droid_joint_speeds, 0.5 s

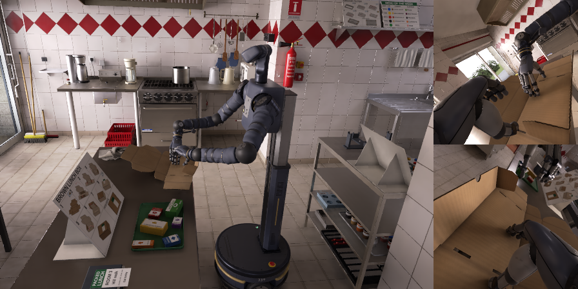R joints 30 28 -37 84 70 -71 -57, 514 -124 895, 2 2 -100, 15 99 2, 96, tips 16 -8 122, 21 106 124, 4 107 125, -13 107 122, -28 104 102. L joints 50 55 -82 106 -43 6 102, 501 83 995, 28 -48 -83, -41 72 -56, 58, tips 15 -11 124, 21 -84 126, 4 -84 125, -13 -84 122, -27 -86 109. Torso joints 829. Base. Camera 538 1677 1740, -14 -91 -38, -99 14 3

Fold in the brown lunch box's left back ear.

[0.00, 0.00, 0.00, 0.00, 0.00, 0.00, 0.00, 0.00, 0.002, 0.001, 0.000, 0.000, 0.000, 0.000, -0.001, 0.000, -0.002, 0.000, 0.000, 0.000, 0.000, 0.000, 0.000, -0.73, -0.53, 1.19, -0.82, 0.27, 0.56, -0.80, 0.36, 0.001, 0.004, 0.000, 0.000, -0.002, 0.000, 0.000, 0.000, 0.000, 0.000, 0.000, 0.000, 0.000, -0.002, 0.000, 0.001, 0.000, 0.000, 0.000]
